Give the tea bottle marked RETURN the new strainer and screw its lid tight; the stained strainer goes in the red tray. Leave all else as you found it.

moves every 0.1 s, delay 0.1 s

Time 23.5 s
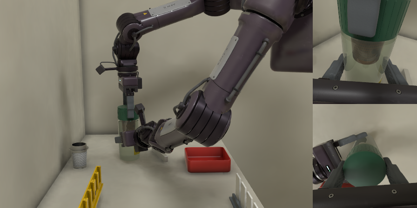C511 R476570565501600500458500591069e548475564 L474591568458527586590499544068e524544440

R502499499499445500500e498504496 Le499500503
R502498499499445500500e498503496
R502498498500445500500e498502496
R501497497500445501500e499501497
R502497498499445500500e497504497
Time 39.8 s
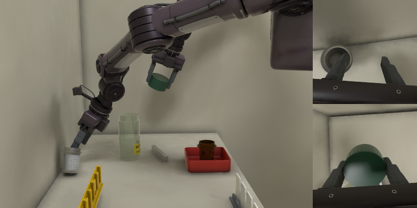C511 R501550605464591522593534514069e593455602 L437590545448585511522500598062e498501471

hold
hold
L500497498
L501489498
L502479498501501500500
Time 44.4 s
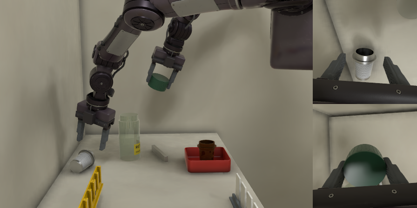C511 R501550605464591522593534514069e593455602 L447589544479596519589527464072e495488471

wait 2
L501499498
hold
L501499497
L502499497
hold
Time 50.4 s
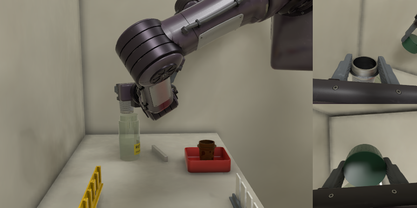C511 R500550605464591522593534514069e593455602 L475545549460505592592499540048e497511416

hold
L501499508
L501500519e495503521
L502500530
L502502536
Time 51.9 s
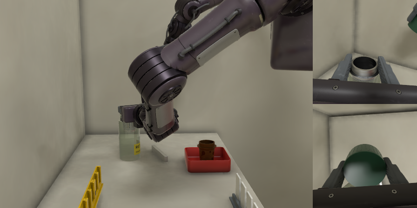C511 R500550605464591522593534514069e593455602 L475565567461505592592500539048e501524437

hold
hold
hold
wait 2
R496501493499498498500 L504499491498499499525
R490502485498496496500 L508501482495499498500
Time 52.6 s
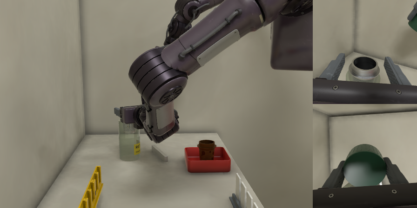C511 R500551605464591521593534514069e592456602 L476566566460506592592500540075e501524436

R483504477497494493500 L511512475492498497500
R478505471497492491500 L512525473491498496500
R475507466496491489500 L510535478491498495500e502502493
R474507465496491488500 L507538485492498496500e503504501
R474507465496490488500 L505531491494499497500
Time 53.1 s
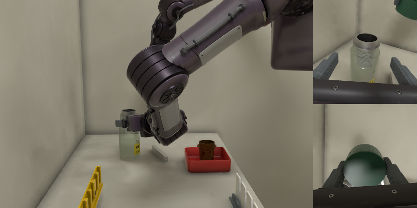C511 R489554591478597511595519525069e571457590 L481578554458522588590500543100e501523429

R474507466496490489500 L504522494496500498500
R477507468496491490500 L503510497
R479505470496492491500
R484502478497494493500
R490500485498496496500
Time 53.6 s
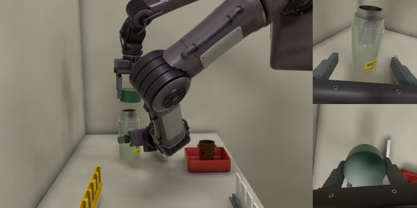C511 R475558573497600501591503540069e550464565 L482586552458528587590500544100e502525429

R496500493499498498500
R501500499
hold
hold
hold
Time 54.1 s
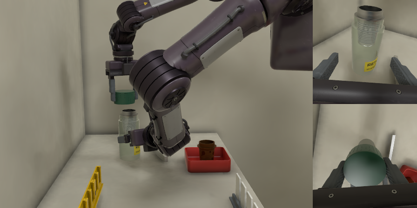C511 R473558571500600500590500543069e548465561 L482586552458528587590500544100e502525429

hold
R503499500
R504499501
R504499501
hold
hold
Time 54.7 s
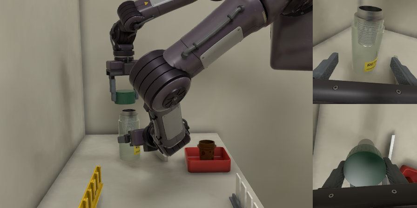C511 R473558571500600500590500543069e549465562 L482586552458528587590500544100e502525429

R506503494 L497502509500500500488
R509506487 L493505519
R510507486500499500500 L489507528
R509506488 L487509531
R506503493 L490508528
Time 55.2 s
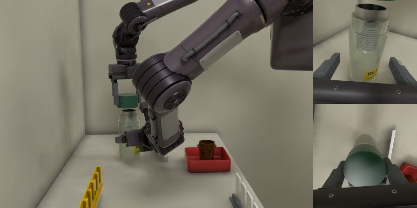C511 R476562565500600500590500544069e550464564 L477589563458527587590500543088e504528440

L492505520
R502498499 L497502510
L500500502
hold
L501499499500500501460
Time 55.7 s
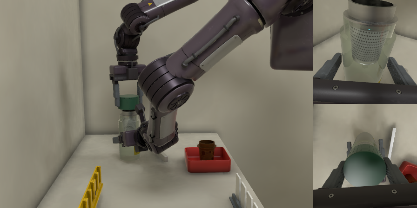C511 R477562565500600500590500544069e550463564 L474591569458528587590500544088e505529446

L501499500500500501460
L501499500500500500460
L501499500500500500460
L501499500500500500460
L501499500500500500490
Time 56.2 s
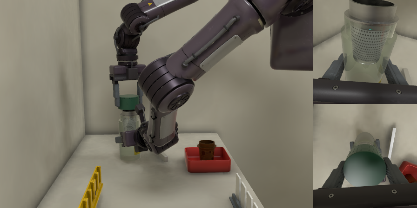C511 R477562565500600500590500544069e550463564 L474591569458527587590500544068e505529446

R502500500 L501499500500500500490
R502505500 L501499499500500500490
R502511500
R502514500
R502513500
R502511500
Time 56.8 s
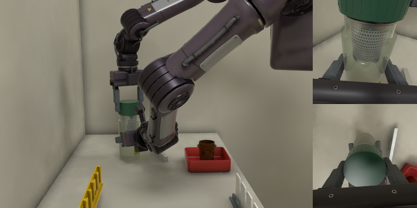C511 R476567565500600500590500544069e549467563 L474591569458527587590500544068e505529446

R502510499
R502506500
R502502500500501500500 L501499500
R502502500500507500500
R502502500500514500500
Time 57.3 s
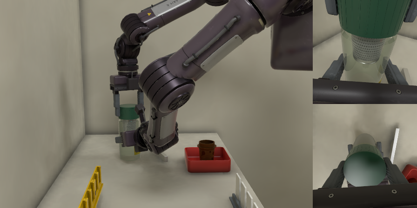C511 R477570565500600500592500540069e549469563 L474591569458527587590500543068e505529446

R502502500500524500500
R502502500500534500500
R501502500500544500500
R501502500500551501500
R502502500500553501500
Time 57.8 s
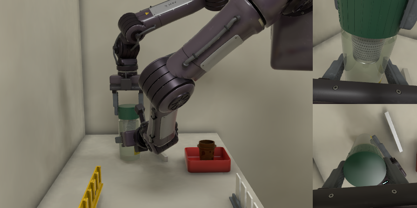C511 R476570565500600500596500472069e548474564 L474591569458527587590500543068e505529446

R502502501500553500500
R502502501500554500500
R502502501500554501500
R502503501500554501500
R502503501500554500500
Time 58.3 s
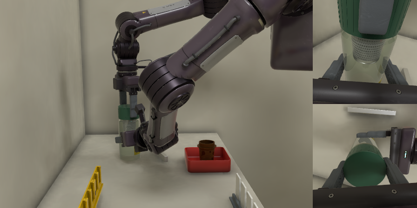C511 R476570565500600500527500404069e548480564 L474591569458527587590500543068e505529446

R502503501500554500500e498507493
R503503501500554500500
R503503501500554500500e499504496
R503503500500554500500e498501497
R503503500501554500500
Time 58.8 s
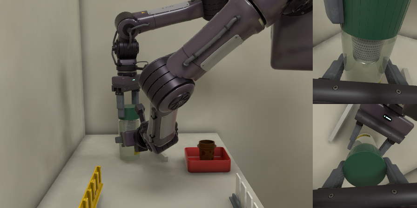C511 R476570565500600500432500426069e548481564 L474591569458528587590500543068e505529446

R503503500501554500500e498504496
R503503500500554501500
R503503500500553501500e499505499 L502499500
R503503500500554500500e498503495
R503503500500554500500e498501496
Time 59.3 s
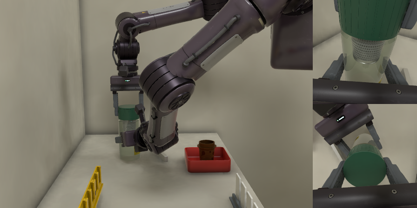C511 R476570565500600500402500519069e548481564 L474591569458528587590500544068e506529446

R503503499500553500500
R503503499500554500500e498505496
R503503499500554500500e498503496
R503503499500554500500e497502496
R502503499500554500500
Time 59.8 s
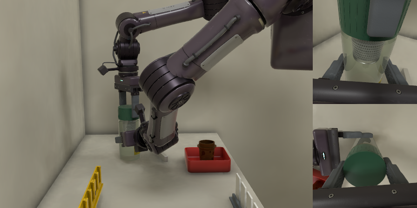C511 R477570565500600500455500589069e548481565 L474591569458527587590500544068e505529446

R502503499500554500500e498506494
R502503499500554500500e498503495
R502503499500554501500e499503497
R502503499500554501500
R502503500500552500500
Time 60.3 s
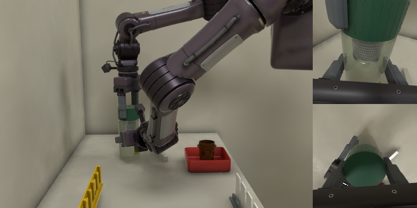C511 R476571565500600500560500580069e548482565 L474591569458527587590500543068e506528447

R502503500500546500500
R502503500500537501500
R502503500500522501500
hold
hold
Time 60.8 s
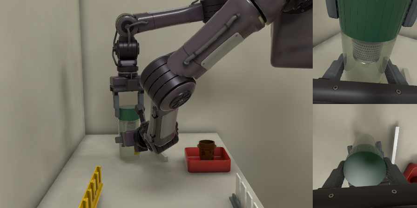C511 R476571565500600500593500537069e548485564 L474591569458527587590500544068e506528447

R502503500500501500513
hold
hold
R503503500
hold
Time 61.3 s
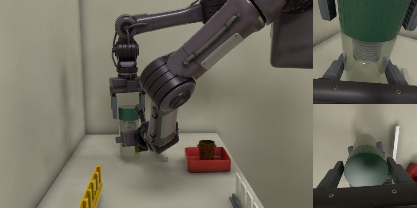C511 R476572565500600500593500536082e548486563 L475591569458527587590500543068e506528447

hold
R503498499500497501500
R503498499500485501500
R504499500500471500500
R503499499500458500500
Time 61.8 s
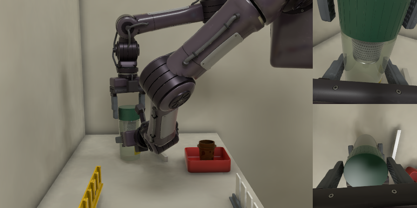C511 R476572565500600500582500557082e548485564 L475591569458528587590500544068e506528446

R503499499500449500500e498491495
R504499500500446500500
R504499500500446500500
R503499500500446500500
R503499500500446500500
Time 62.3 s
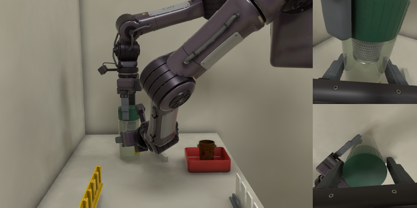C511 R476572565500600500496500600082e548480565 L474591569458527587590500544068e506528447

R503499500500446500500
R503499500500446500500
R502499500500446501500
R502499500500446501500e499500497
R502499501500446500500e497506494
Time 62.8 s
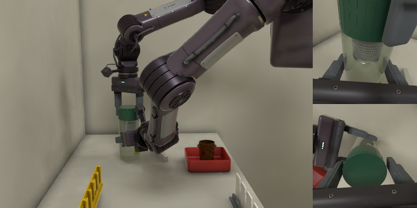C511 R476571565500600500412500547082e548475565 L474591569458527587590500544068e506528447

R502500500500446500500e496506495
R502499500500446500500e498505494
R502499500500446500500e497504494
R502499499500446501500e499504496
R502499499500446501500e498504496 Le501500503
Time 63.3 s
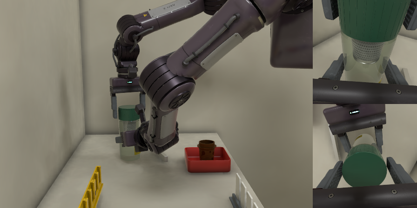C511 R476571565500600500415500448082e548476564 L474591569458528587590500543068e506528447

R502500500500446500500e497505494
R502500499500445500500e497505494
R502498499500446501500e499502497
R503499499500446500500e498502496 Le501500503
R503500499500446500500e497504495
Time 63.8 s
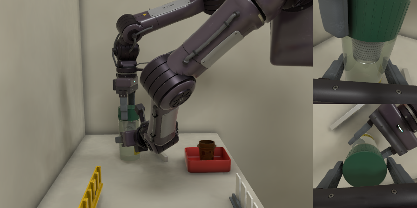C511 R476571565500600500501500400082e548476564 L474591569458527587590500543068e506528447

R502499499500446500500e498504495
R502498500500446500500e498503496
R503500499500446500500e498504497
R503499499500446500500e498503497
R503499499500445500500e498501497
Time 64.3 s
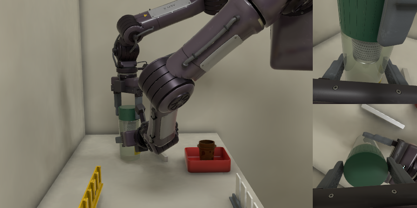C511 R476572565500600500587500451082e548476564 L475591569458527587590500543068e505529446

R503499499500446500500 Le503498505
R503499500500447500500
R503499500500454501500
R504500499500464500500
R502499500500480500500
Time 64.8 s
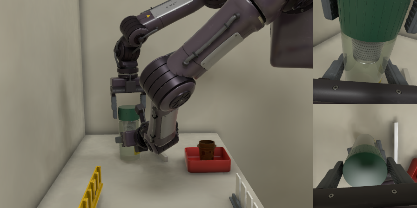C511 R477571565500600500593500538082e548470563 L474591569458527587590500544068e506528446

hold
R502499500
R502499501500500500460
R502499501500500500460
R502499500500500500460
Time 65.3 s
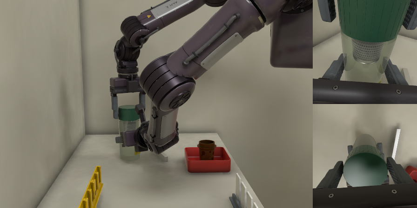C511 R476572565500600500590500543076e548469563 L475591569458527587590500544068e506528446

R502499499500500500460
R502499499500500500490
R502499499500500500490
R502499499500503500490
R502499500500515500500
R502499500500530501500
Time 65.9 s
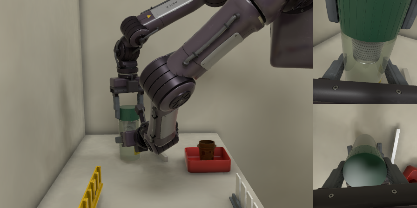C511 R476572565500600500592499539069e548470563 L474591569458527587590500543068e506528446

R502499500500541501500
R501499500500548500500
R501499500500551500500
R501499499500551501500
R501499499500551501500
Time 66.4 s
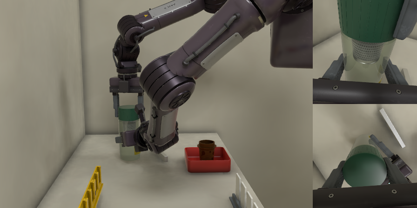C511 R476572565501600500590500457069e548476564 L474591569458527587590499543068e506528446

R502499500500551501500
R502499500500551501500
R502499501500551501500
R502499501500551501500
R502499501500551501500e498508494
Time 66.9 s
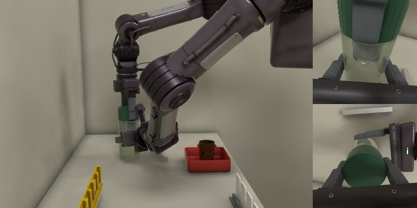C511 R476572565501600500515500401069e548482564 L474591569458528587590500543068e506528446

R502499500500551500500e497503493 Le500500503
R502499500500551500500
R502499500501551501500e499504497
R502499500501551501500e499500498
R503499500500551501500
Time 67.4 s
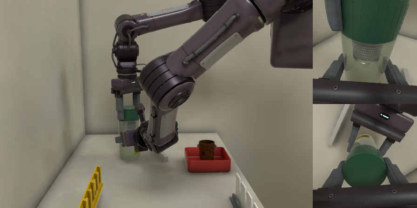C511 R476572565501600500427500432069e548482563 L474591569458528587590500543068e506528447

R503499500500551500500e499500495
R503499500500551500500
R503499500501551500500e499501495
R503499500501552500500
R503499500500551500500e499501496
